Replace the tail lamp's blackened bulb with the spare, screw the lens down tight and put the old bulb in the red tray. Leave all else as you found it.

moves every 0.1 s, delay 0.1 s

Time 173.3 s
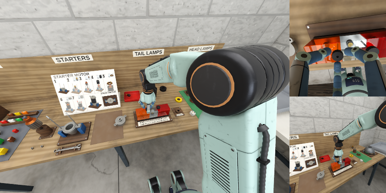C544 R506627357500600500597500477034t500475647i521513646m478512646e537524287

R500500500500447501500
R500500500500446501500
R500500500500447500500
R500500500500447500500
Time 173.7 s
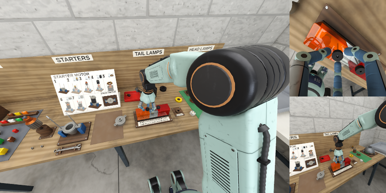C544 R506627357500600500584500555034t500475647i521513646m478513646e537524287

R500500500500448500500
R500500500500446500500
R500500500499447500500
R500500500499447501500
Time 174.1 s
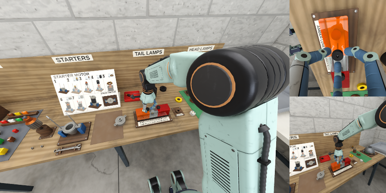C544 R506627357500600500519500598034t500475647i521513646m478513646e537524287

R500500500500448501500
R500500500500446500500
R500500500500447500500
R500500500500446500500
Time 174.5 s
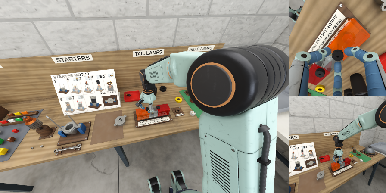C544 R506627357500600500443500582034t500475647i521513646m478513646e537524287

R500500500500454500500t500505500i496497500m504498500
R500500500500463500500
R500500500500476500500t500505500m504498500
Rt500503500i496498500m504497500
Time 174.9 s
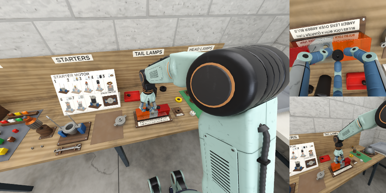C544 R506627357500600500406500533027t500479647i518511646m481511646e537524287

R500500500500498500500t500505498i494496497m506496497
Rt500510495i486492493m512492493
R500500500t500511494i485491491m513492492
Rt500512494i483490491m515492492
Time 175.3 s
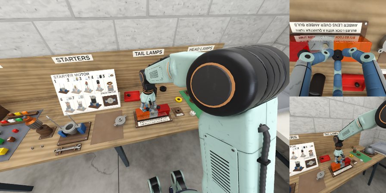C544 R506627357500600500404500529020t500482646i516509646m485509645e537524287

R500499500500502500500
R500499500500511500500i484491491
R500499500500523500500
R500499500500537500500m514491492
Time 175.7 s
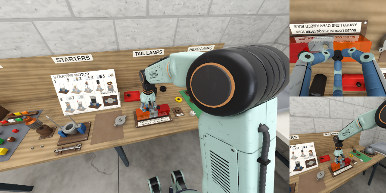C544 R506627357500600500408500540019t500483645i516509646m485509645e537524287

R500499500500547500500
R500499500500551500500t500513494i483491490m515490491
R500499500500551500500t500515493i480489488m517489489
R500499500500543500500t500517491i478488486m519488487
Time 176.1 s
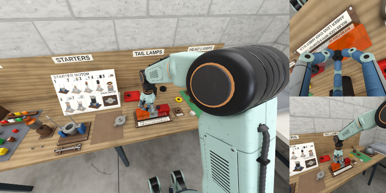C544 R506627357500600500456500590019t500483645i516509646m485509645e537524287

R500499500500531500500m521487487
R500499500500516500500t500515492i480489488m518489489
Rt500511494i484492491m513491492
hold
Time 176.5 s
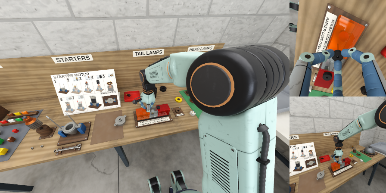C544 R506627357500600500492500600019t500483645i516509646m485509645e537524287

R500499500500500500500
R500499500500502500500
R500499500500511499500
R500499499500523499500
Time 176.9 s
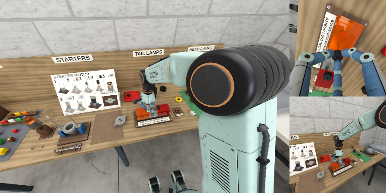C544 R506627357500600500496500600019t500482645i516509646m485509645e537524287

R500499499500537500500
R500499500500548500500
R500499500500551500500t500514494i482490490m516490491
R500499500500551499500t500516493i480489488m518489489
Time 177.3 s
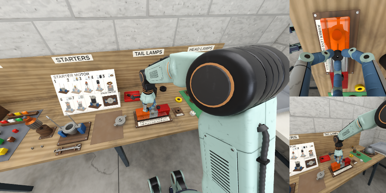C544 R506627357500600500544500590019t500482645i515509646m485509645e537524287

R500499499500542499500t500517491i478487485m521487486
R500499500500530500500m520487487
R500499500500516500500t500515493i480489488m517488490
Rt500513494i482491490m514489491
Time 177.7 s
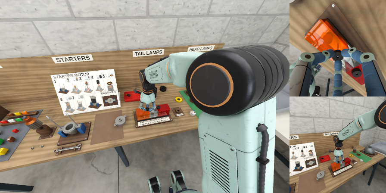C544 R506627357500600500589500545019t500483645i516508645m486509645e537524287

Rt500512494i483492490m514489492
Rt500514493i480490489m516488490
R500499500501502500500t500517491i477488486m520486487
R500499500501511500500
